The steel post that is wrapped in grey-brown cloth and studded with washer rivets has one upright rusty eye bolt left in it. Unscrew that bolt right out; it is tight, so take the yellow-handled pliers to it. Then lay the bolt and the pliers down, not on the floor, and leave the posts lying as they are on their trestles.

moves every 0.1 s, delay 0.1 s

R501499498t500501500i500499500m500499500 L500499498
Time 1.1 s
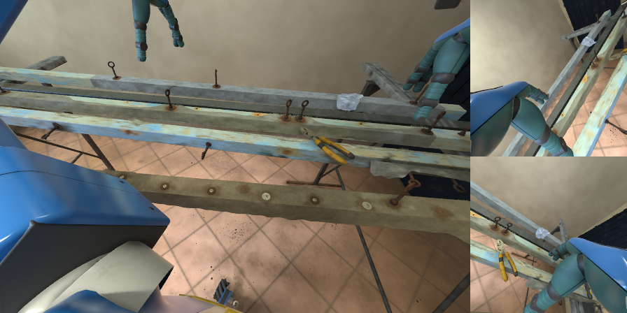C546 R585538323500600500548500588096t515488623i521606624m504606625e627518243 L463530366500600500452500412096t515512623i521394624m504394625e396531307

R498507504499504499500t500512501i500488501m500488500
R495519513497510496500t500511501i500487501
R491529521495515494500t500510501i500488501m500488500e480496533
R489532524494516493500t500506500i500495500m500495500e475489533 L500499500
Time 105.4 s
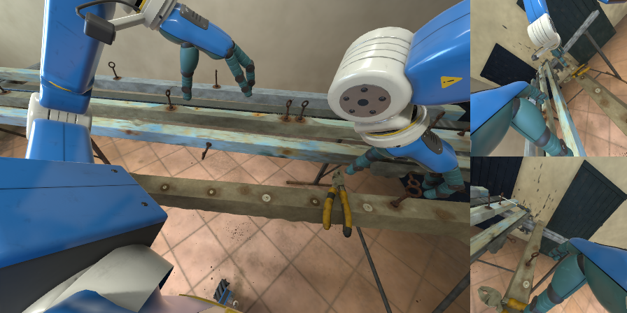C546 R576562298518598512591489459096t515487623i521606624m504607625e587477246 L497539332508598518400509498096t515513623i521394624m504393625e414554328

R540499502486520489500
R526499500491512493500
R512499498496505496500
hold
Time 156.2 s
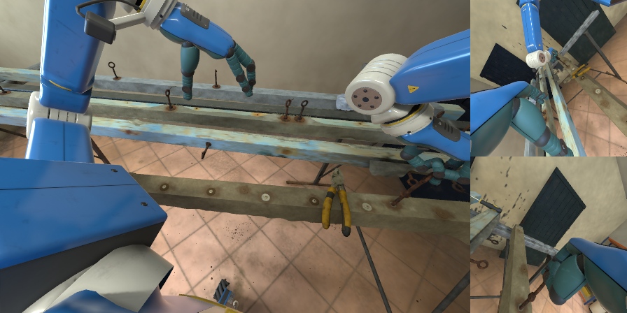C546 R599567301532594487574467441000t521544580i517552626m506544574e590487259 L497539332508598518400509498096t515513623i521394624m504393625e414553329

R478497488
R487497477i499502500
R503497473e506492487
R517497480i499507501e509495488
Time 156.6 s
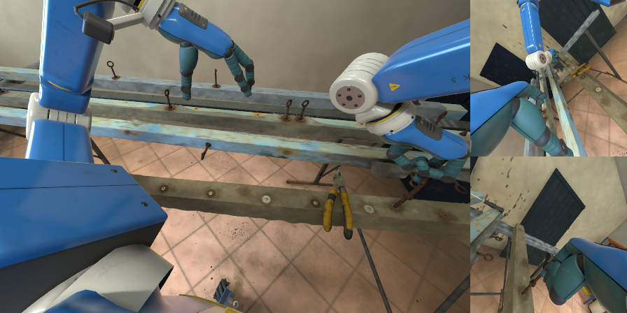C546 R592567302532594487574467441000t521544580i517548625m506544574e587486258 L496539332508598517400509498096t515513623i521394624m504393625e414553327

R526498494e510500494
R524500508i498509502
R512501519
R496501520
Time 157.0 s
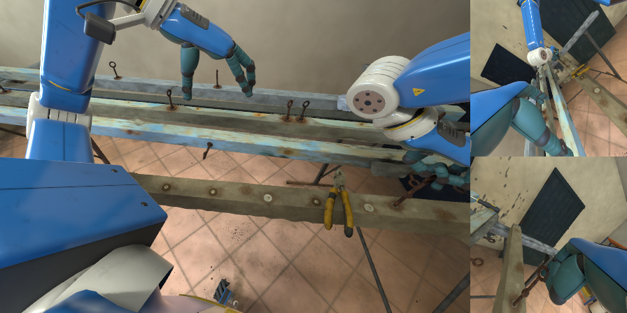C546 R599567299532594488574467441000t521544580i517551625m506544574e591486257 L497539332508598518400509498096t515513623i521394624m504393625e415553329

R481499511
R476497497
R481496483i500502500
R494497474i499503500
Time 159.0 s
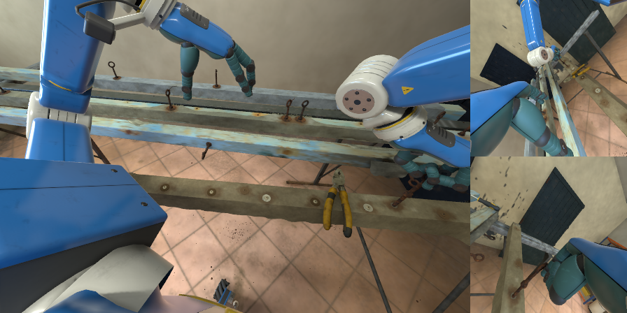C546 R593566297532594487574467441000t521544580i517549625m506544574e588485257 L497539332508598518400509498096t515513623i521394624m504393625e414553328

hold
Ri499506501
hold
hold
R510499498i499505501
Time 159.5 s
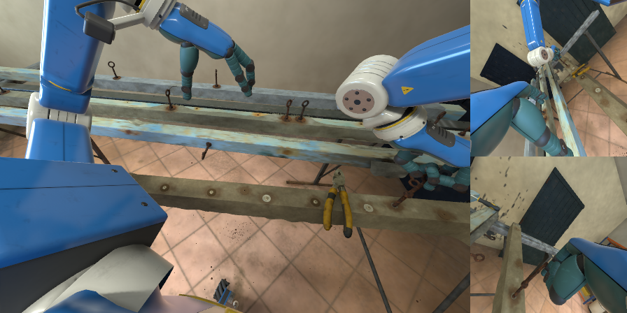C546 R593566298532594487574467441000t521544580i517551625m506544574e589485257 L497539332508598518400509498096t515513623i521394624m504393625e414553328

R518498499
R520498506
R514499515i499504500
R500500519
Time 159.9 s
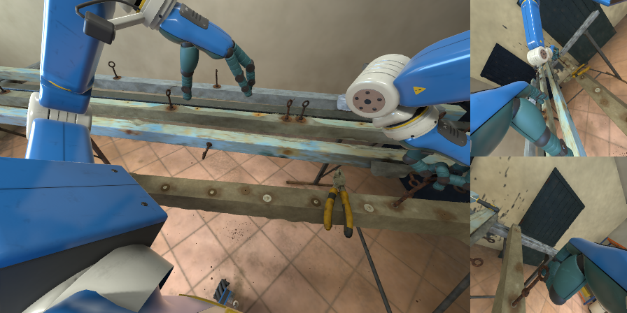C546 R598566298532594487574467441000t521544580i516552626m506544574e591485256 L497539332508598518400509498096t515513623i521394624m504393625e414553328

R486500515
R478498502i500501500e486498507
R479498489
R490497478i500501500
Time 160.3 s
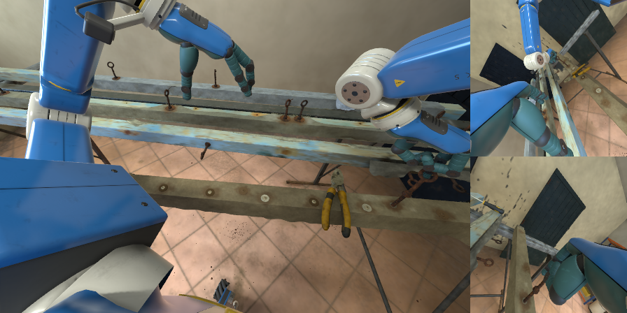C546 R594566304532594487574467441000t521544580i516552626m506544574e587487259 L496539332508598518400509498096t515513623i521394624m504393625e413553327

R502498473
R516497480
R525498493i498507501
R523500509i498507502
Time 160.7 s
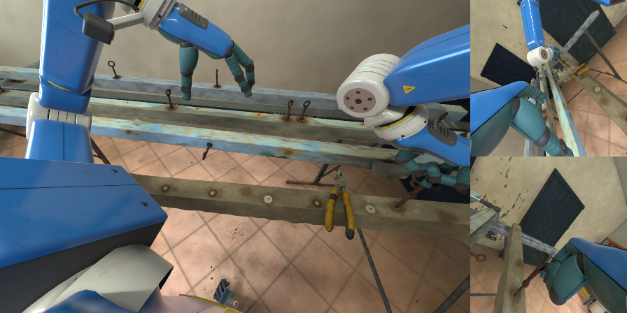C546 R595566297532594487574467442000t521544580i518546624m506544574e590484255 L497539332509598518400509498096t515513623i521394624m504393625e415553327

R514501520i498508502
R496501520
R482499512
R476497497i499502500
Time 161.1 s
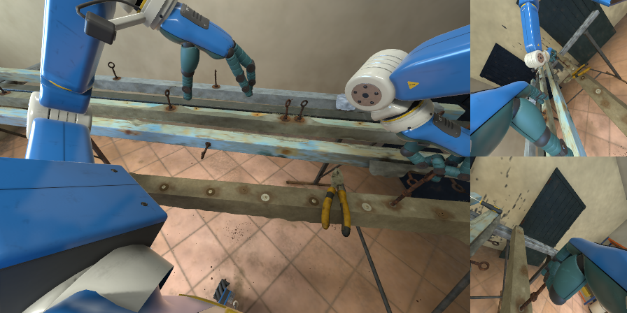C546 R599566302532594487574467441000t521544580i516552626m506544574e589487259 L497539332508598518400509498096t515513623i521394624m504393625e413553329

R480497483
R493497475i499503500e501491489
R509497474
R522498485
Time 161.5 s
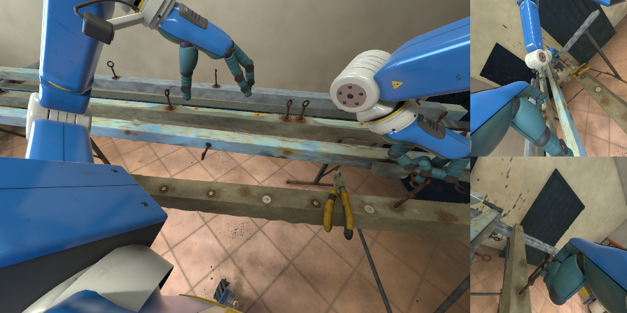C546 R592566300532594487574467442000t521544580i517548624m506544574e588485257 L496539332509598517400509498096t515513623i521394624m504393625e414553327

R527499499
R519501514i498508502
R506501521i499507501
R489500517
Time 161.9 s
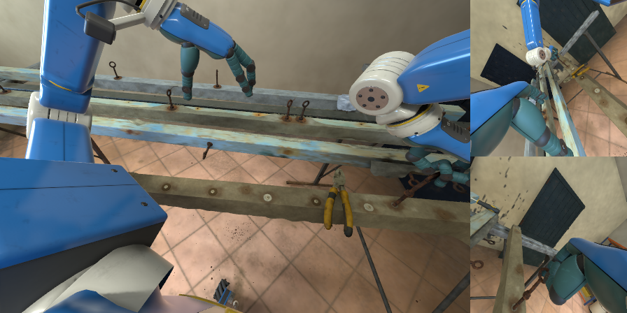C546 R599565300532594487574467441000t521544580i517551625m506544574e591486257 L497539332508598518400509498096t515513623i521394624m504393625e414553329

R478498506i499503500
R477497491
R485496478i499502500
R500497473i499505501
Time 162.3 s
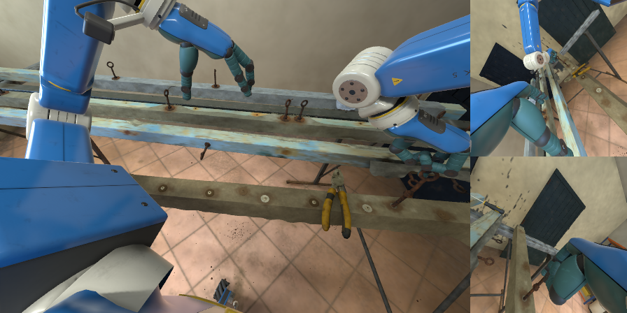C546 R594566304532594487574467441000t521544580i517551626m506544574e586487259 L496539332508598518400509498096t515513623i521394624m504393625e413553327

R515498477e510494487
R524499491e509499493
R525499506i498508502
R514500518i498508501
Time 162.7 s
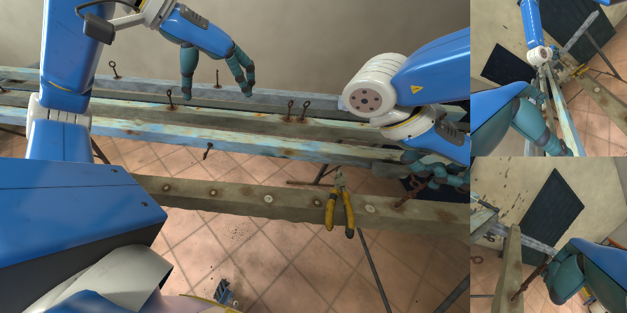C546 R596565297532594487574467441000t521544580i517547624m506544574e591484255 L497539332509598518400509498096t515513623i521394624m504393625e415553328

R499500521
R484499513
R476498500
R480497485i499502500
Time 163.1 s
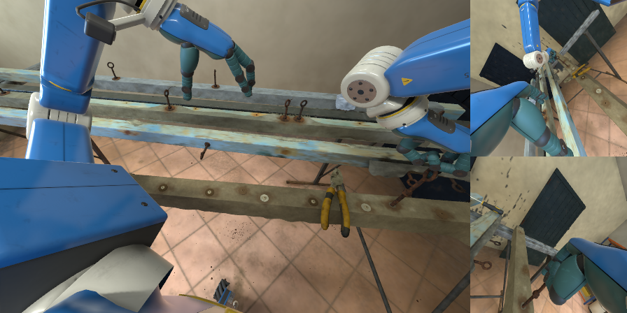C546 R596566304531594487574467441000t521544580i516553626m506544574e587487259 L496539332508598518400508498096t515513623i521394624m504393625e412553328

R490497475i499502500
R507497474
R520498482
R526499497
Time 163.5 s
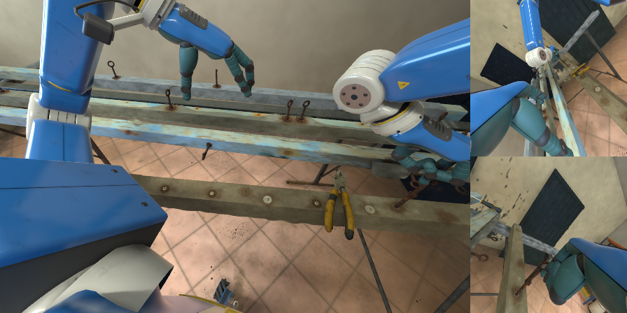C546 R592565299532594487574467442000t521544580i517548624m506544574e589485255 L497540332509598517400509498096t515513623i521394624m504393625e414553327

R523500511i498508502e502505504
R509500520i498507501
R492500519i499505501
R479499508
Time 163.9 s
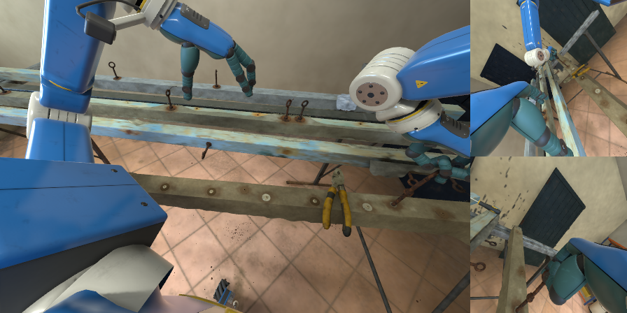C546 R599565302532594487574467441000t521544580i516552626m506544574e590486257 L497539332508598518400509498096t515513623i521394624m504393625e413553329

R476498494
R484497481i499502500
R496497474i499504500
R504498478
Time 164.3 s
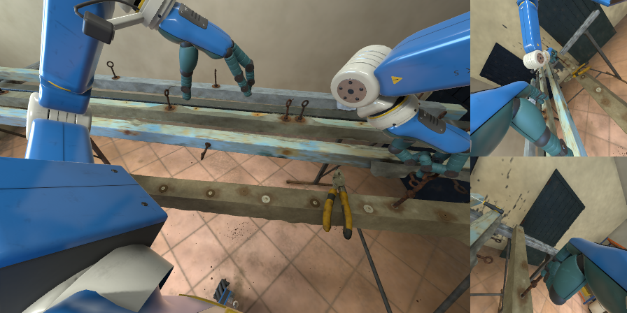C546 R592565301532594487574467442000t521544580i517549625m506544574e587485257 L496539332508598517400509498096t515513623i521394624m504393625e414553327

Ri499507501
hold
Ri498508501
hold
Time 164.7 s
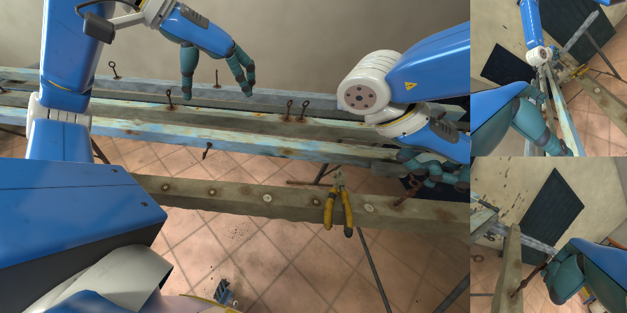C546 R593565298532594487574467441000t521544580i517548625m506544574e589484256 L497539332509598518400509498096t515513623i521394624m504393625e415553328

Ri498507501
Ri499507501
Ri499506501
hold
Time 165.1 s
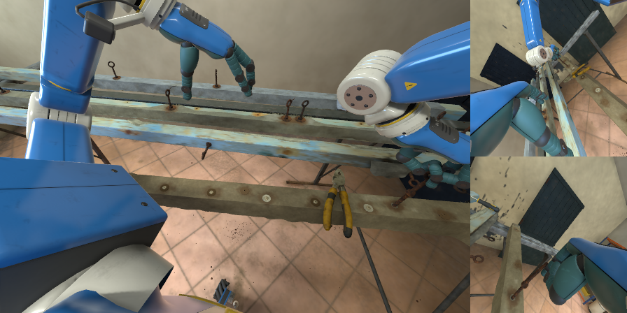C546 R593565298532594487574467441000t521544580i517551625m506544574e589484256 L497539332508598518400509498096t515513623i521394624m504393625e414553328

hold
R503499498
R510499497i499505501
R518499498
R519499506
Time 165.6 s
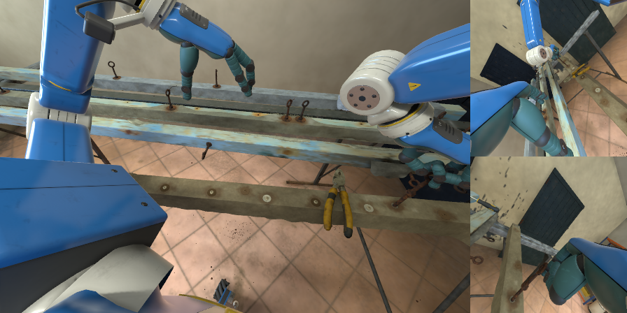C546 R595565297532594487574467441000t521544580i517551625m506544574e590484255 L497539332508598518400509498096t515513623i521394624m504393625e414553328

R514499516i499504500
R500499519
R486499515e486503514
R478498503i500501500e486498508
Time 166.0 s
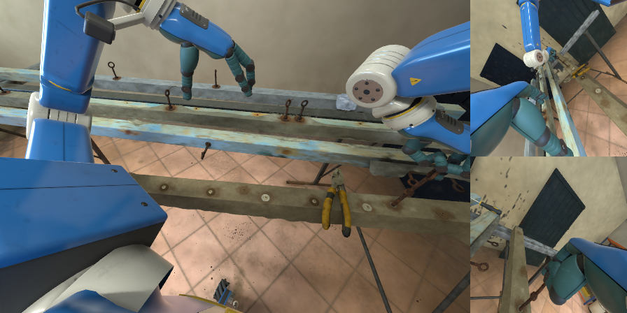C546 R598565303532594487574467441000t521544580i516553626m506544574e590487258 L497539332508598518400509498096t515513623i521394624m504393625e413553328

R478498489e491495500
R489498478i500501500e500493491
R501498473
R516497481i498506501
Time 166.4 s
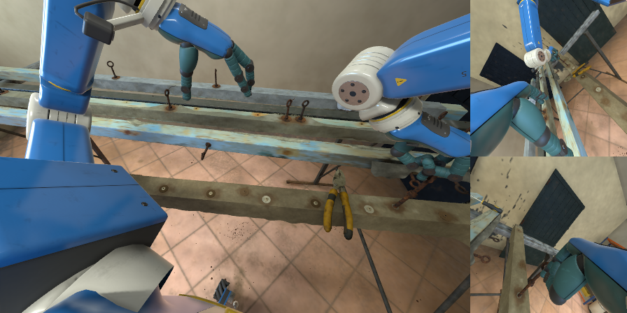C546 R592565301532594487574467442000t521544580i518546624m506544574e587485257 L496540332508598517400509498096t515513623i521394624m504393625e414553327

R525498492
R524500508
R515501520i498508502
R497501521i498507501
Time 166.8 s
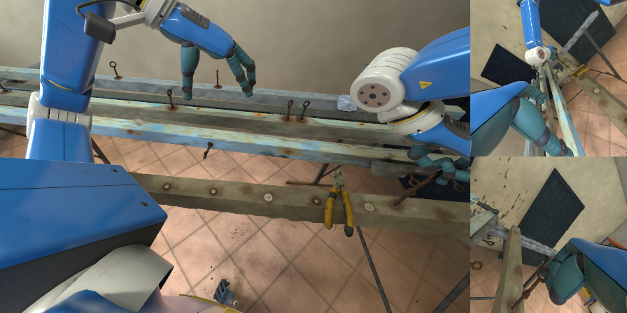C546 R599564300532594487574467441000t521544580i517550625m506544574e592485256 L497539332509598518400509498096t515513623i521394624m504393625e415553329

R482500513
R476498497i499504500
R480497483
R493497475i499503500
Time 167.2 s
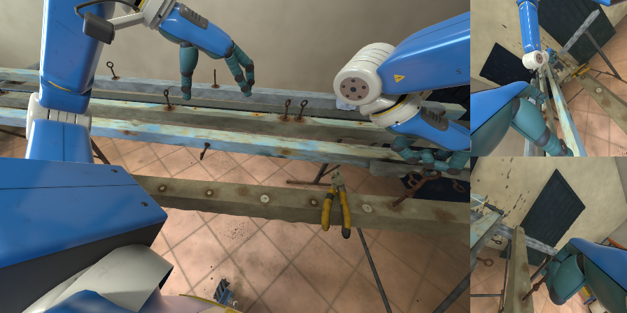C546 R593565303532594487574467441000t521544580i517549625m506544574e587486258 L496539332508598517400509498096t515513623i521394624m504393625e413553327

R509497474
R522498485i498507501
R527499500e508502497
R519500514i498509502e499505507
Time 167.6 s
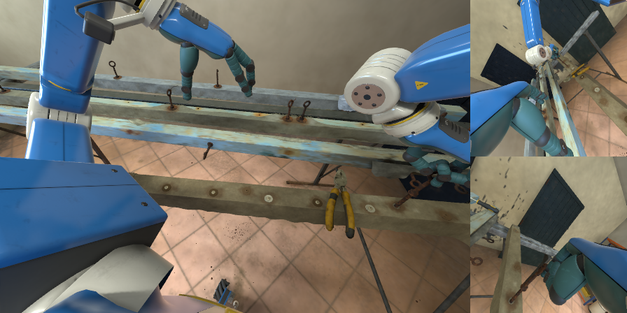C546 R597564297532594487574467441000t521544580i517549625m506544574e592484255 L497539332509598518400509498096t515513623i521394624m504393625e415553328

R506500521
R488500517
R477498506i499503500
R477498491
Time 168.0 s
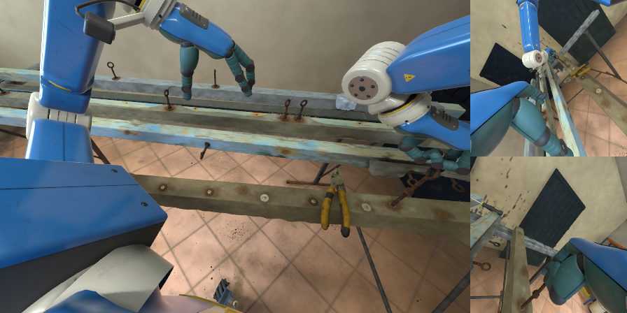C546 R596564304532594487574467441000t521544580i516554626m506544574e588486258 L496539332508598518400509498096t515513623i521394624m504393625e413553328

R485497478i499502500
R500498473i499504500
R516497477i499506501
R525499491
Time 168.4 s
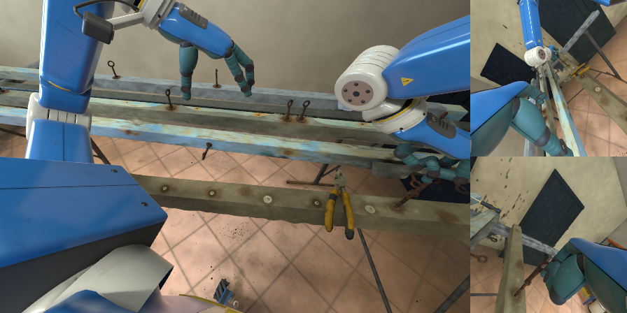C546 R592564299532594487574467442000t521544580i517548624m506544574e589484255 L497539332509598517400509498096t515513623i521394624m504393625e415553327

R526500506i498508502
R514501518i498508501
R499500521e489505515
R483499513
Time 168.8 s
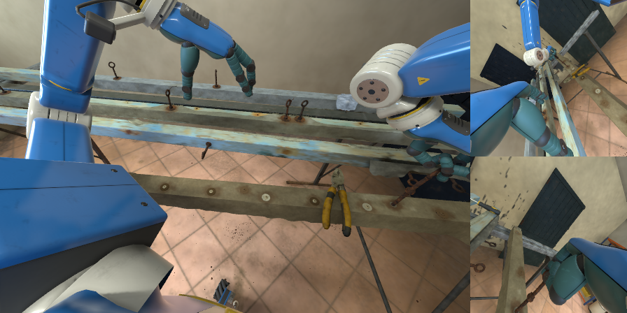C546 R599564302531594487574467441000t521544580i516553626m506544574e591486256 L497539332508598518400509498096t515513623i521394624m504393625e413553329

R476497500i499502500
R480497485
R491497475i499502500
R507498474
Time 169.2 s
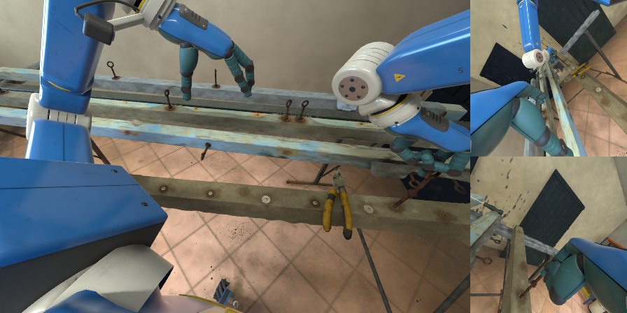C546 R592564301532594487574467441000t521544580i517548625m506544574e587485257 L496540332508598517400509498096t515513623i521394624m504393625e414553327

R520498482i499507501
R525499497
R522500511i498508502
R509500520i498507501
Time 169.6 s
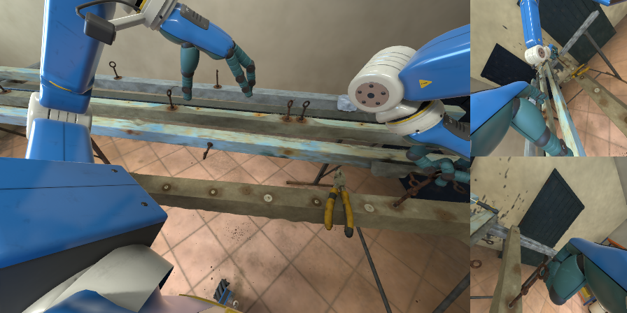C546 R598563299532594487574467441000t521544580i517550625m506544574e592484255 L497539332509598518400509498096t515513623i521394624m504393625e415553329

R493500519
R480499508i499503500
R476498494e488496503
R484497481
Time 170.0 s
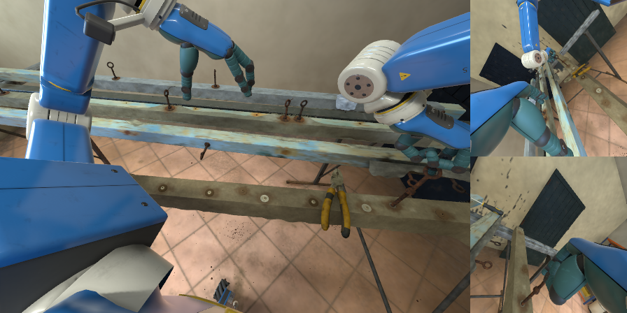C546 R594564304532594487574467441000t521544580i516552626m506544574e588487258 L496539332508598518400509498096t515513623i521394624m504393625e413553327

R495497474i499504500
R503497478
Ri499507501
hold
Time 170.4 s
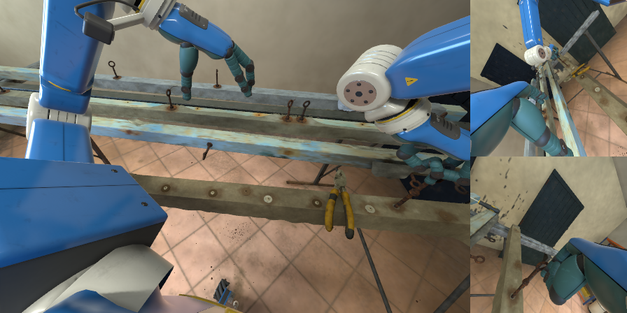C546 R593563298532594487574467441000t521544580i517548624m506544574e589484255 L497539332509598518400509498096t515513623i521394624m504393625e415553327

Ri498508501
hold
hold
hold
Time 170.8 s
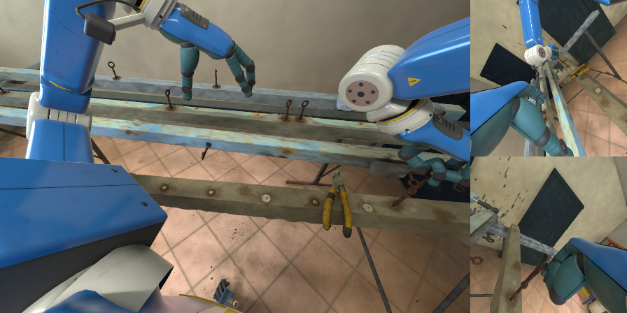C546 R593563298532594487574467441000t521544580i517550625m506544574e589484255 L497539332508598518400509498096t515513623i521394624m504393625e414553328

Ri499506501
hold
Ri499505501
hold
hold
Ri499504500
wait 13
Ri499504500
hold
hold
hold
hold
hold
hold
hold
hold
hold
Ri499505501
hold
hold
hold
hold
hold
hold
hold
hold
hold
Ri499505501
hold
hold
hold
hold
hold
hold
hold
hold
hold
Ri499506501
hold
hold
hold
Ri499505501
hold
hold
hold
hold
R511499498
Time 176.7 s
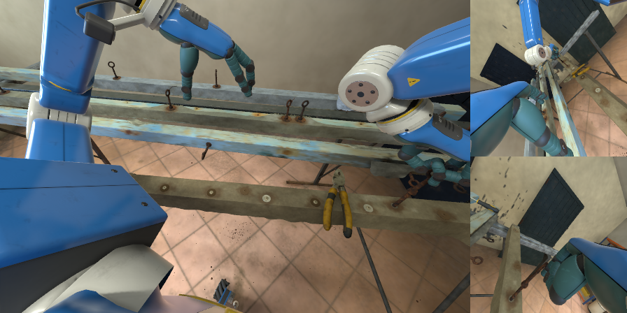C546 R593563298532594487574467441000t521544580i517550625m506544574e589484255 L497539332508598518400509498096t515513623i521394624m504393625e414553328

R519499498
R520499506
R514499515
R500499519
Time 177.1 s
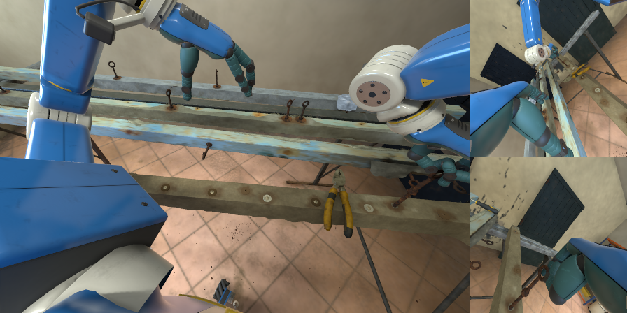C546 R598563298532594487574467441000t521544580i517551626m506544574e592485255 L497539332508598518400509498096t515513623i521394624m504393625e414553328

R487499516i499503500
R478499503
R478498489i500501500
R488498478i500501500e498492491
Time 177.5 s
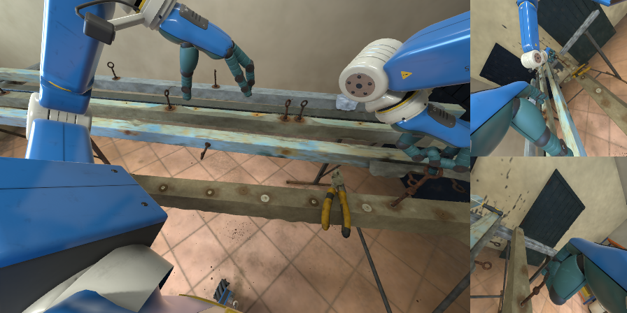C546 R596563304532594487574467441000t521544580i516553626m506544574e587486259 L496539332508598518400509498096t515513623i521394624m504393625e413554328

R501498473e505492486
R516497480
R524498492i499507501
R523500508i498507502
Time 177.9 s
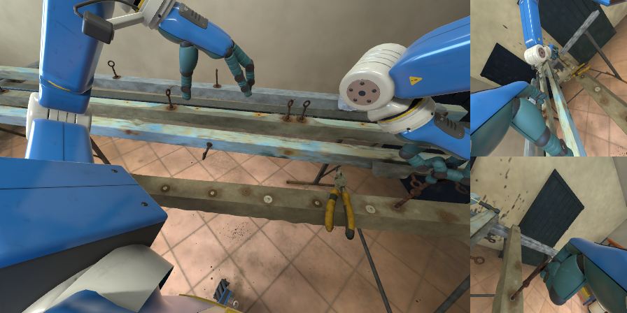C546 R595563297532594487574467442000t521544580i518545624m506544574e591484254 L497539332509598518400509498096t515513623i521394624m504393625e415553327

R516501519i498508502
R499501521i499506501
R483499514
R475497498
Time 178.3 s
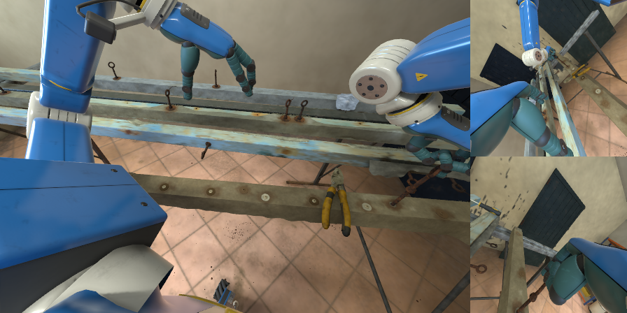C546 R598563303531594487574467441000t521544580i517552626m506544574e589486257 L497539332508598518400509498096t515513623i521394624m504393625e413553328

R479497483
R493497475i499504500
R508497474e508493486
R521498485e510497489
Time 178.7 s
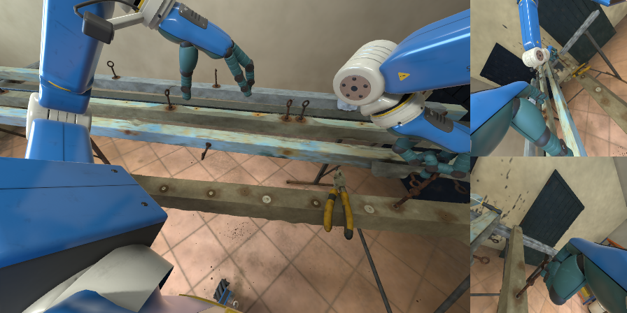C546 R592563300532594487574467442000t521544580i517548624m506544574e589485256 L497539332509598517400509498096t515513623i521394624m504393625e414553327

R527499498i498508502e509502497
R520501513i498509502e503507507
R507501521
R490500517
